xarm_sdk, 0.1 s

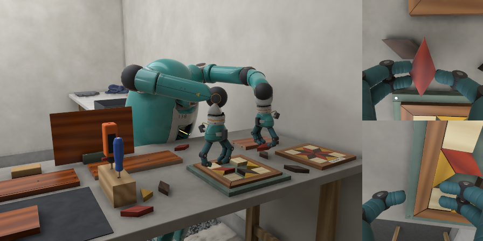R 556 -338 67, 1 -1 -100, 15 99 -1, 44, tips 0 -31 130, 12 30 131, -12 29 131. L 579 -4 61, 3 11 -99, 93 -37 -1, 29, tips 0 25 130, 12 -21 131, -12 -21 131. Base. Camera 1109 -1139 432, -65 73 -21, 75 66 -1
right.set_servo_cartesian([556.2, -338.1, 66.7, -179.5, 0.4, 171.5])
right.set_gripper_position(294)
right.move_thumb(0.0, -31.0, 129.6)
right.move_index(11.5, 29.8, 130.7)
right.move_middle(-11.5, 29.5, 130.9)
left.set_servo_cartesian([579.0, -3.9, 60.6, -179.5, -6.7, 68.3])
left.set_gripper_position(196)
left.move_thumb(0.0, 24.7, 129.8)
left.move_index(11.5, -21.4, 131.1)
left.move_middle(-11.5, -21.5, 131.3)
base.move(0.0, 0.0, 0.0)

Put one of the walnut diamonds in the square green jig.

right.set_servo_cartesian([556.3, -338.4, 66.7, -179.6, 0.3, 171.5])
right.move_thumb(0.0, -31.3, 129.7)
right.move_index(11.5, 29.9, 130.6)
right.move_middle(-11.5, 29.6, 130.8)
left.set_servo_cartesian([578.9, -4.5, 60.7, -179.5, -6.7, 68.3])
left.set_gripper_position(95)
left.move_thumb(0.0, 11.4, 122.6)
left.move_index(11.5, -9.7, 124.7)
left.move_middle(-11.5, -10.3, 126.2)
base.move(16.2, 6.6, -6.3)
